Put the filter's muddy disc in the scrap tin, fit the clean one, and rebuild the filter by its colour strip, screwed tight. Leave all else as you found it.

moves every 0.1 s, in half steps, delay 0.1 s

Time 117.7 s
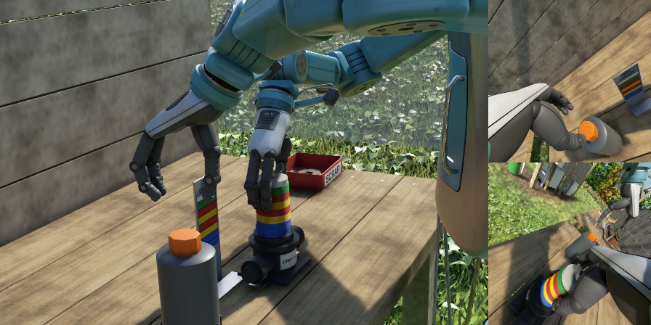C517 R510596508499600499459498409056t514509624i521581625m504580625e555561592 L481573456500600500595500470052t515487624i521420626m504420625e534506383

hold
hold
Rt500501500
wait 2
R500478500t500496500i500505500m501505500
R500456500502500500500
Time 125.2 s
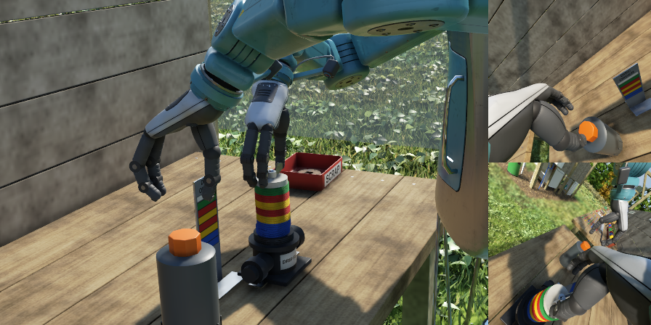C517 R510583502500600500460500409072t514501624i521588625m504589625e548556586 L481573456500600500595500470052t515487624i521420626m504420625e534506383

R495500468t504504500
R486500472t502505500
R475500479t501506500
R469500489
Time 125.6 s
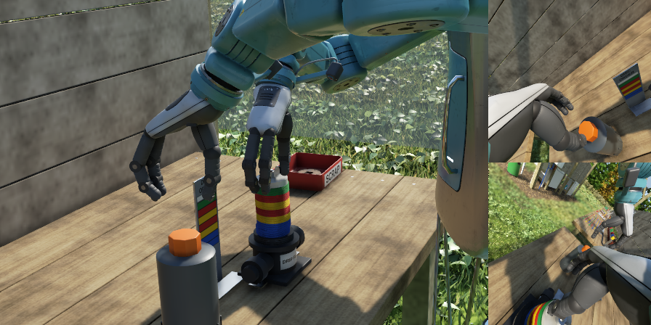C517 R510584496500600500459500409071t518503624i521588625m504589625e546556581 L481573456500600500595500470052t515487624i521420626m504420625e534506383

R465500500t499505500
R468500511t497504500
R474500520t496503500
R482500529t495501500
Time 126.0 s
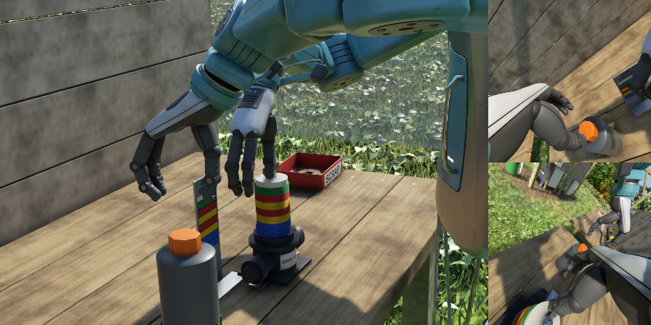C517 R503583495500600500459500409067t520507625i521588625m504589625e544555578 L481573456500600500595500470052t515487624i521420626m504420625e534506383

R491500535t494500500
R504502534t494498500
R515502531t495496500
R526502523t497494499
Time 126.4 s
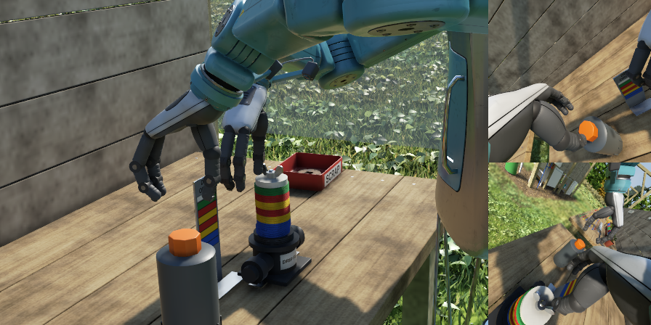C517 R501583501500600500459500409063t515511625i521588625m504589625e546554582 L481573456500600500595500470052t515487624i521420626m504420625e534506383

R532502513t499493499
R533502503
R533500491t502495500
R527500482t504496500
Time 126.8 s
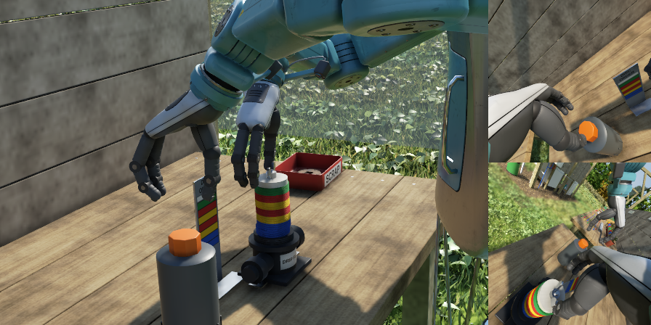C517 R507584504500600500459500409068t511506624i521588625m504589625e549555587 L481573456500600500595500470052t515487624i521420626m504420625e534506383

R519500473
R509500469t506499500
R501500469t505501501
R492500473t505502501
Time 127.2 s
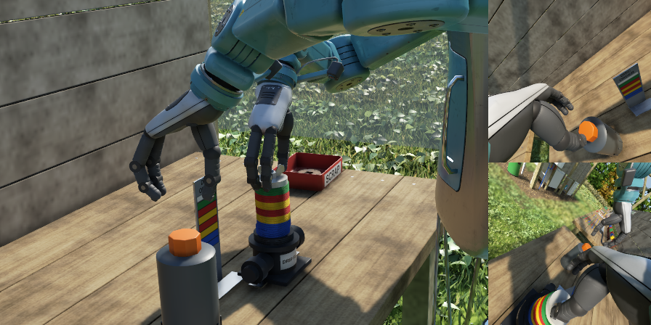C517 R511584499500600500460500409073t513501624i521588625m504589625e548557584 L481573456500600500595500470052t515487624i521420626m504420625e534506383

R486500476t504504501
R484500483t503507501
R485498487t501509501
R486498491t499510501
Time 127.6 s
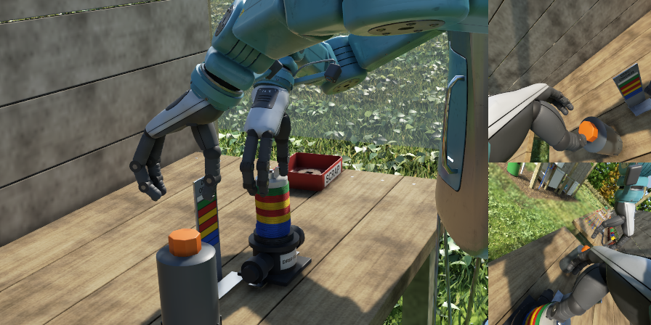C517 R509584495500600500459500409076t518498624i521588625m504589625e546556580 L481573456500600500595500470052t515487624i521420626m504420625e534506383

Rt498512501
Rt497514501
Rt496515500
Rt495517500
